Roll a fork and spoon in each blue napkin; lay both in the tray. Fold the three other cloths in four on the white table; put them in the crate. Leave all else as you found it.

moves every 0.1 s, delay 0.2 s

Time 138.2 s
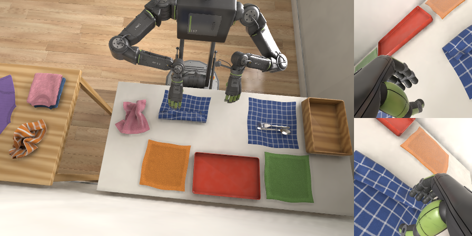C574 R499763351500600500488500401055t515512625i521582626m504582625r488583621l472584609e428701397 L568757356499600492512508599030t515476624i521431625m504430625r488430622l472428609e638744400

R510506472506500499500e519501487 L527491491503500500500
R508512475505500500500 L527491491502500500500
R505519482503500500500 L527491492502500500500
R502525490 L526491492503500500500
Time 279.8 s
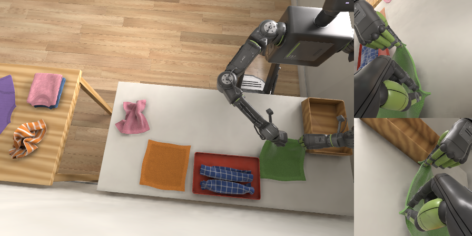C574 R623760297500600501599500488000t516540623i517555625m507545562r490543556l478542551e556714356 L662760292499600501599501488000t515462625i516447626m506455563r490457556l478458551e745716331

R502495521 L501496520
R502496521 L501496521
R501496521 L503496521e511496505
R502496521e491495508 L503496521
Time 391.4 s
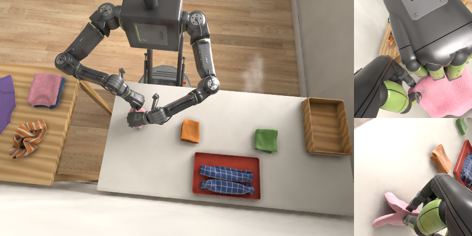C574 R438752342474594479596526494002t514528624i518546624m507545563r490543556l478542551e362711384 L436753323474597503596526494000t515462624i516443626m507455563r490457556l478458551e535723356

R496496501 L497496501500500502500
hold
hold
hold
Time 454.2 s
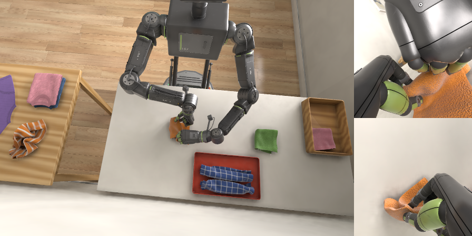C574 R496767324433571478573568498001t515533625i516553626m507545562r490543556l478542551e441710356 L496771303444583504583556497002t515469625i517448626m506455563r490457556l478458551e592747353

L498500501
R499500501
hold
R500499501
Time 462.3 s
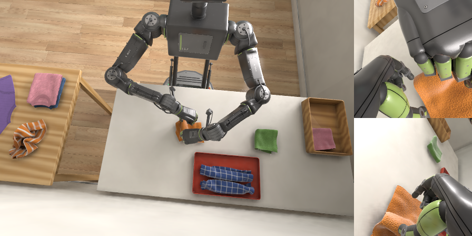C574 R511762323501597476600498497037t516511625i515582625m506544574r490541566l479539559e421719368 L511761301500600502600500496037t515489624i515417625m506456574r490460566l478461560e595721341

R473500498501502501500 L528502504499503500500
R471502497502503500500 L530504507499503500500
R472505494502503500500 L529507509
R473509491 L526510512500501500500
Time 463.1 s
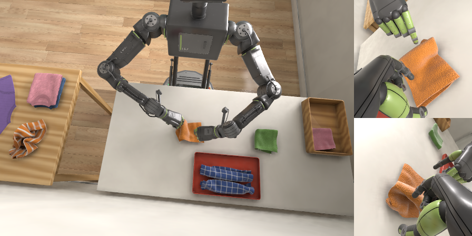C574 R491766319499598479600499492037t516511625i515582625m506544574r490541566l479539559e411719377 L531766305499600500600501492037t515489624i515417625m506456574r490460566l478461560e612724349

R499514495 L504514504
R501508499 L500508501
hold
hold
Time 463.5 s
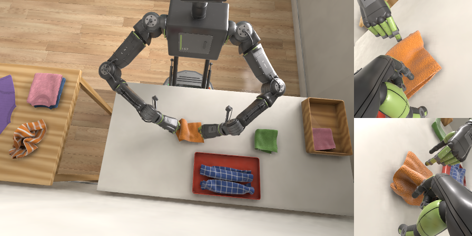C574 R487773314499598479600499492037t516511625i515582625m506544574r490541566l479539559e412723377 L536773309499600500600501492037t515489624i515417625m506456574r490460566l478461560e617726353

L500498501
hold
R500500501 L500500501500501499500
R500501500 L500501501
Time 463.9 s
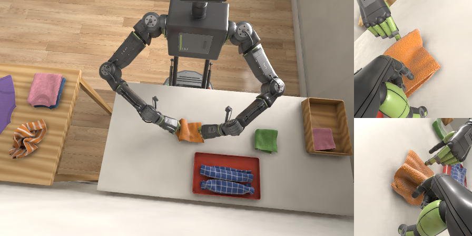C574 R487774314499598479600499492037t516511625i515582625m506544574r490541566l479539559e412723377 L536774309499600500600501492037t515489624i515417625m506456574r490460566l478461560e617727353

R500502500 L500501501
L500501501
R500501501 L500502501
R500502501 L500502501
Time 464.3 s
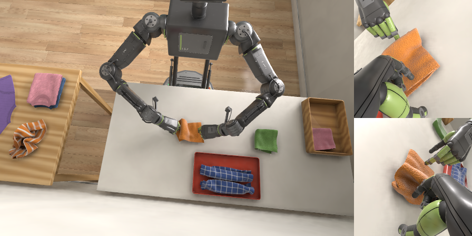C574 R487775314499598479600499492037t516511625i515582625m506544574r490541566l479539559e412723377 L537775309500600500600500491037t515489624i515417625m506456574r490460566l478461560e617727353

R500502500 L500502501
R500501500 L500501501
R500501501 L500501501
R500501501 L500502501
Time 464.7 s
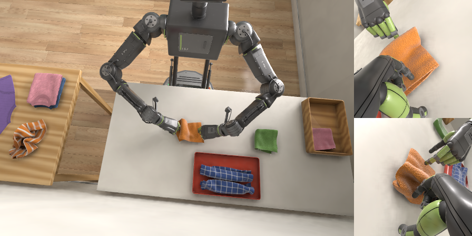C574 R487776314499598479600500492037t516511625i515582625m506544574r490541566l479539559e412724377 L537776309500600500600500491037t515489624i515417625m506456574r490460566l478461560e617727353

R500501500 L499502501
R500501500 L500502501
R501501501 L500502501
R501501501
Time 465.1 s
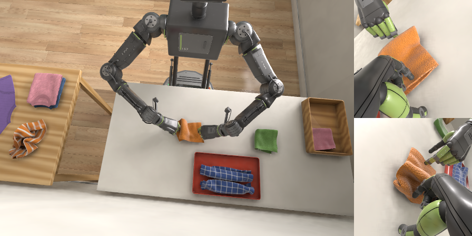C574 R487777314499598479600500492037t516511625i515582625m506544574r490541566l479539559e413724377 L536777309500600500600500491037t515489624i515418625m506456574r490460566l478461560e617728353

L500501501
hold
Li499500500
hold
hold
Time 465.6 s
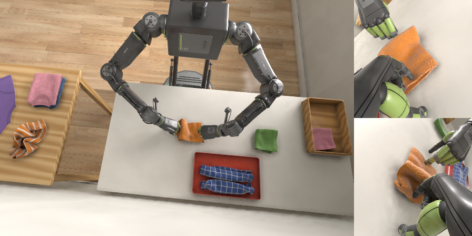C574 R487777314499598479600499492037t516511625i515582625m506544574r490541566l479539559e413725377 L536778309499600500600501491037t515489624i515418625m506456574r490460566l478461560e617728353

R500500500
R500501500500501500500 L500501501499500499500
hold
Ri500500501 L501501500
R499500501 L505501500i500500501
L509501500
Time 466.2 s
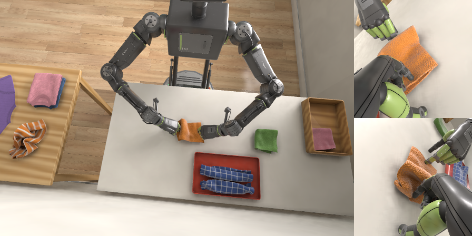C574 R487778313499598479600499491037t516511625i515582625m506544574r490541566l479539559e413725377 L536778309500600499600500491037t515489624i515418625m506456574r490460566l478461560e617728353

R499501500i501500500 L511501500
R498501500 L512501499i501503500
L512501499i501504500
R498501501 L512501499i501504500
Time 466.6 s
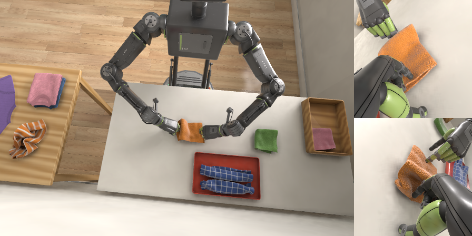C574 R487778313499598479600499491037t515511625i515583626m506544574r490541566l479539559e413725377 L539778308499600499600501491039t515489624i514415626m506456574r490460566l478461560e618728354

Ri500498500 L511501500i501504500
R498500501i500497499 L512501500i501505499
R498501501 L512501500
R498501501 L512501499
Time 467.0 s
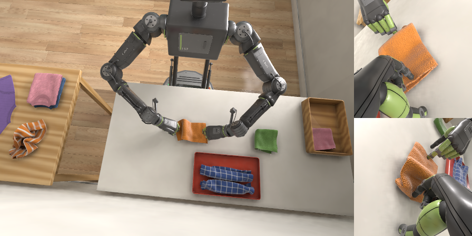C574 R486778313499598479600499491038t515511625i515584626m506544574r490541566l479539559e412725378 L544778308499600499600501491038t515489624i515416626m506456574r490460566l478461560e620728356

Ri500498500 L511501499
R498500501 L511501500
R498501501 L511501500i500502501
R498501501 L512501500i500502501
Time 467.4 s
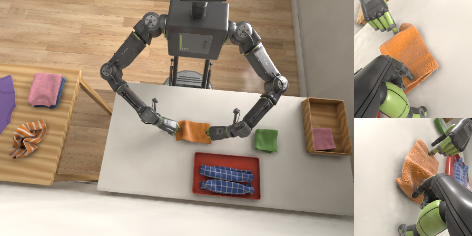C574 R486779313499598479600499491037t516511625i515582625m506544574r490541566l479539559e412725378 L548778307499600499600501491037t515489624i516419625m506456574r490460566l478461560e622727357

R498501501 L512501499
L512501499i500503500
R498501500t499500500i501498501 L511502499
R497501501 L511502500
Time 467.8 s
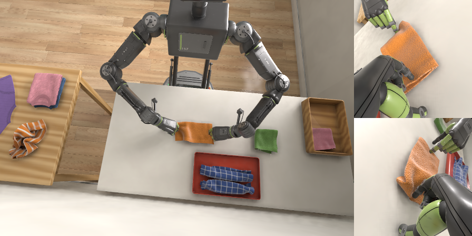C574 R485779313499598479600499491037t515511625i515582625m506544574r490541566l479539559e412725378 L552778306499600499600501491037t515489624i515417626m506456574r490460566l478461560e624727358

L508501500i500503500
hold
Ri501496500
Li500504500
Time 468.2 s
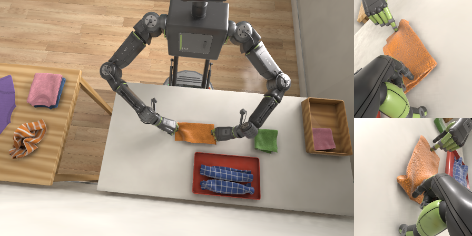C574 R485778314499598479600499491037t515511625i515584626m506544574r490541566l479539559e412725379 L555778306499600499600501491037t515489624i515417625m506456574r490460566l478461560e626727360

R499500501t500504500i500495500 L501500501t500495500i500506500
R499495501i500495500 L501495500i500505500
R500488503 L500488499501499498500i500505500
R504479505500499501500 L494480496t500497500i500504500
R509474508t501511498i501489498m500500498r500500498l500500499 L486477493500499499500t501488498i501512498m500500498r500500498l500500498
R517479511499498501500t500503499i500495499m500499500r500499500l501500500 L479482489500498500500t500497500i500505500m500501500r499500500l501500500
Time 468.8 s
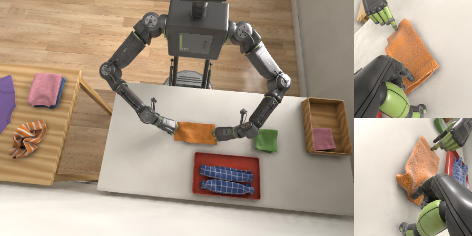C574 R485777314499598479600499491032t515515625i515579626m506544574r490541566l479539559e411724379 L556776305500600500600500492031t515485624i515421625m506456574r490460566l478461560e626726359

R523488513498497501500t500499500i500501500 L474490487500497500500t500503500i500497500m500500501r500500501
R527493514498497501500m500500501r500500501l500500501 L471495487500497500500r500500501l500500501
R529495513499498501500i500504501 L470497489500497500500i500496500
R530497511499498500500 L469497492t500501500
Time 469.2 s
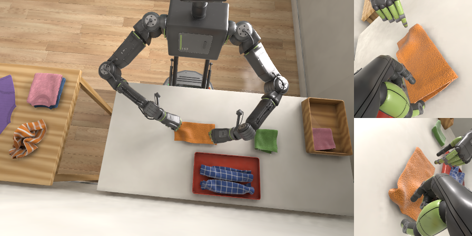C574 R491769318498598478600501494024t515519624i515573625m506543574r490540565l479539559e412721376 L547769301501600501600499494023t515480624i515427625m506457574r490460566l479461559e619724353

R530498509e516499486 L468498496e478498487
R530500505 L468499499
R531501502 L468500502
R530505500 L469503503
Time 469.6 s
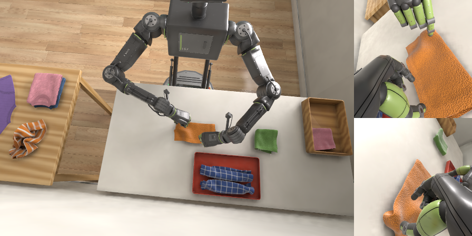C574 R506768322498597476600501497029t515517624i515578626m506544574r490540566l478539560e420721369 L532768297501600501600499497029t515484624i515423625m506456574r490460566l478461560e607724346

R527508499 L471506503
R517511499 L481511502
R506512499 L493513502
R500508500 L499508502
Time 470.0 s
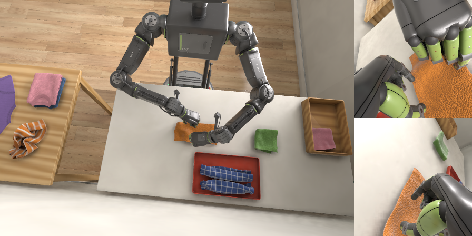C574 R518771321498597477600501497029t515517624i515578626m506544574r490540566l478539560e429724364 L520770299501600501600499497029t515484624i515423625m506456575r490460566l478461560e599726344

hold
L500499501
hold
R500499501
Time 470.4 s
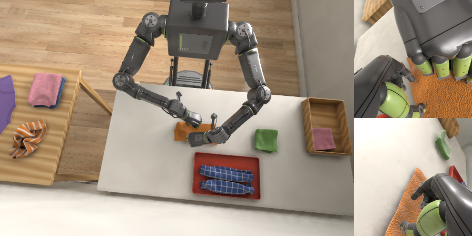C574 R518774321498597476600501497029t515517624i515578626m506544574r490540566l478539560e429725365 L519774299501600501600499497029t515484624i515423625m506456575r490460566l478461560e599727344

R500501501499499500500 L500500501499500501500
R500502500 L500502501
R500503500 L500503501499500501500
R500503500 L500503501
R500503500 L500503501
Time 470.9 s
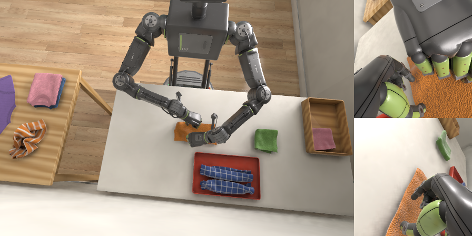C574 R518774320498597476600501497029t515517624i515578626m506544574r490540566l478539560e429726365 L519774299500600500600500497029t515484624i515423625m506456575r490460566l478461560e599728345

R500502500 L500503501
R499502500 L500503501
R499503500 L500503501
R500503500 L500503501
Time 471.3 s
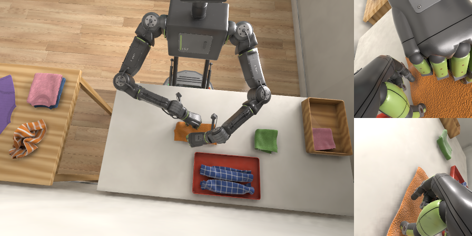C574 R519776320498597476600501498029t515517624i515578626m506544574r490540566l478539560e429727365 L519776299499600500600501497029t515484624i515423625m506456575r490460566l478461560e599729345

R500503500 L500503501
R500503500 L500503501
R500503500 L500503501
R500503500
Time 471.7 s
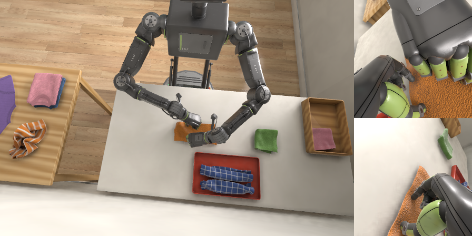C574 R518778320498597476600501498029t515517624i515577626m506544574r490540566l478539560e430727365 L519777299499600499600501497029t515484624i515423625m506456575r490460566l478461560e599729345

L501503501
R499502500 L501504501i499499501
Lt500500501
R499503500
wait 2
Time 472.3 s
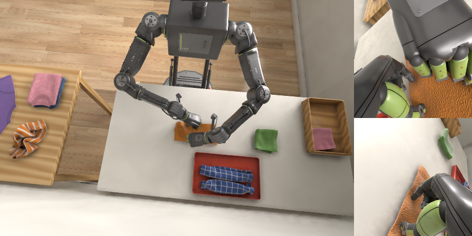C574 R519778320498597475600501498029t515516624i515577626m506544574r490540566l478539560e430728365 L519777299498600499600502497029t515484625i515423626m506456574r490460566l478461560e599729345

Rt500506500i499495499 Lt501493500i500506500
R499503499501501500500i500495500 L500504500500500498500
Ri500495500 L500504500501500497500t500494499i500506499
Rt501505500i501495500 Lt500493499i500507499
Ri501495500 L502504501
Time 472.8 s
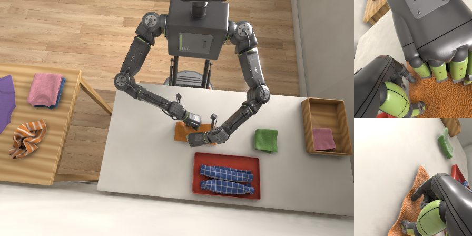C574 R518778319499597476600501497024t514519624i515574625m506544574r490540566l478539560e430728365 L518777299499600500600501497022t515478625i515426626m506456574r490460566l478461560e598729345

Rt500505500i500495500
Rt501505500i500495500 Lt500496500
Rt501505500i500494500 Li501505500
Rt501505500i500494500 Lt500496500
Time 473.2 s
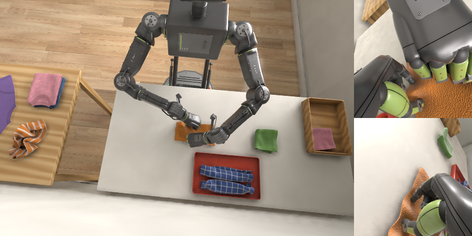C574 R518778319499597476600501497021t514522625i515571626m506544574r490540566l478539560e430728365 L518777299500600500600500497017t515474624i515429625m506456574r490460566l478461560e598729345

Rt501506500i501493500 Lt500496500i501500500
R499504501t501506500i501492500 Lt500496500i500499500
Rt501506500i501492500 Lt500496500
Rt501507499i501491499 Lt500496500
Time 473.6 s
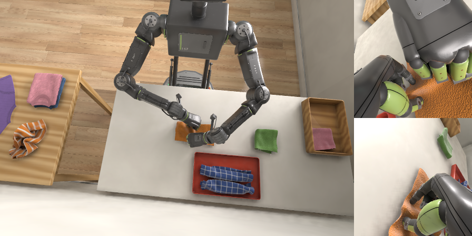C574 R519778319499597476600501497015t514525625i515566626m506544574r490540566l478539560e430728365 L519777298500600500600500497013t515470624i515429625m506456574r490460566l478461560e598729345

Rt501507499i501490499 Lt500495500
Rt501507499i501491499 Lt500495500
Ri500497499 Lt500495500
Rt502509498i502489497l500500499 Lt500495499
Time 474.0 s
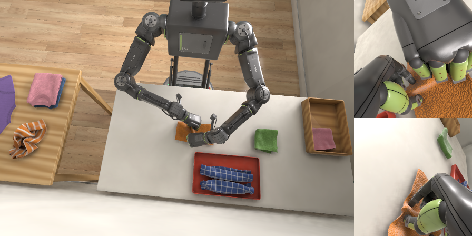C574 R519778319499597476600500497007t514529625i515560627m506544574r490540566l478539560e430728365 L519777299500600500600500497009t515466625i515428625m506456575r490460566l478461560e598729345

R498504501t503521493i504476491m500500497r500500497l501500498 Lt500495499
Rt505531487i507466484l501500497 Lt500495500
R499504502t505532486i505466482m500500497r500500497
Rt505529487m500500497r500500497l501500497 Lt500496500
